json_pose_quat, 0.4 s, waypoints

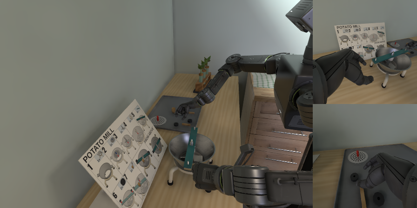R 579 -123 872, 33 55 -77, 86 -51 0, 23, tips 13 14 105, 13 64 106, 5 37 62, -8 34 55, -18 33 50. L 367 412 1036, -1 -64 -77, -100 0 0, 23, tips 13 -14 104, 13 -64 105, 5 -36 62, -8 -34 56, -17 -33 50. Base. Camera 340 841 1498, 33 -82 -47, -94 -33 -7
{"right": {"position": [0.579, -0.123, 0.872], "rotation": [0.169, -0.815, -0.468, -0.297], "gripper": 0.023, "thumb": [0.013, 0.014, 0.105], "index": [0.013, 0.064, 0.106], "middle": [0.005, 0.037, 0.062], "ring": [-0.008, 0.034, 0.055], "little": [-0.018, 0.033, 0.050]}, "left": {"position": [0.367, 0.412, 1.036], "rotation": [0.244, 0.663, -0.665, 0.240], "gripper": 0.023, "thumb": [0.013, -0.014, 0.104], "index": [0.013, -0.064, 0.105], "middle": [0.005, -0.036, 0.062], "ring": [-0.008, -0.034, 0.056], "little": [-0.017, -0.033, 0.050]}, "base": [0.000, 0.000, 0.000]}

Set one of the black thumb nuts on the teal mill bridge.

{"right": {"position": [0.594, -0.098, 0.839], "gripper": 0.024, "thumb": [0.013, 0.015, 0.105]}, "left": {"position": [0.368, 0.412, 1.036], "thumb": [0.012, -0.014, 0.104], "ring": [-0.008, -0.034, 0.055], "little": [-0.018, -0.033, 0.050]}}
